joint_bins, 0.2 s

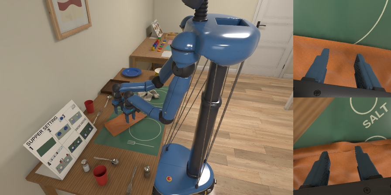R joints -23 28 64 0 -92 -125, 561 -15 818, 0 0 -100, -54 -84 0, 49. L joints -23 5 97 0 -102 -10, 436 63 818, 0 1 -100, 55 84 1, 49. Torso joints 706. Base. Camera 53 1017 1719, 21 -80 -56, -97 -25 -1

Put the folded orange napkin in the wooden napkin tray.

128 130 115 128 139 128 124 129 129 117 130 139 127 126 128 128 128 128
